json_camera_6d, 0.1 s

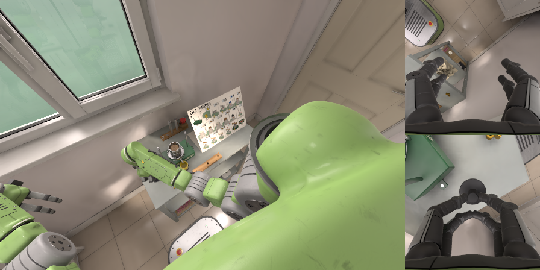R -281 221 791, -1 59 81, 2 81 -59, 14, tips 18 -14 146, 18 16 146, -18 5 142, -18 -6 142. L -617 261 544, 0 59 81, -99 -8 6, 107, tips 18 62 147, 18 -61 147, -18 -62 147, -18 62 146. Base. Camera 851, 0 -59 -81
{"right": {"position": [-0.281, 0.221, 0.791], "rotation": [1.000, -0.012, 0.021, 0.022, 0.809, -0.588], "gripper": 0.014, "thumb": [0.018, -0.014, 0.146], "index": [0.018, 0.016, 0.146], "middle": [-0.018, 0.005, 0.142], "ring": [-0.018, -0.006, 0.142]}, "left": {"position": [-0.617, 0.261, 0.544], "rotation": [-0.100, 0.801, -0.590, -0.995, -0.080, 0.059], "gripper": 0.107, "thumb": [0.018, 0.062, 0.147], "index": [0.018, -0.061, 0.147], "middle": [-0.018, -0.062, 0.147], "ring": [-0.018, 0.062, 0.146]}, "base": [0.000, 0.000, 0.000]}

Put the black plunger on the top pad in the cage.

{"right": {"position": [-0.239, 0.197, 0.766], "rotation": [1.000, -0.015, 0.016, 0.022, 0.807, -0.590], "gripper": 0.000, "thumb": [0.018, 0.002, 0.138], "index": [0.018, -0.007, 0.135], "middle": [-0.018, -0.008, 0.136], "ring": [-0.018, 0.007, 0.136]}, "left": {"position": [-0.617, 0.261, 0.543], "rotation": [-0.100, 0.801, -0.591, -0.995, -0.082, 0.058], "gripper": 0.108, "thumb": [0.018, 0.063, 0.147], "index": [0.018, -0.062, 0.147], "middle": [-0.018, -0.062, 0.147], "ring": [-0.018, 0.062, 0.146]}, "base": [0.000, 0.000, 0.000]}
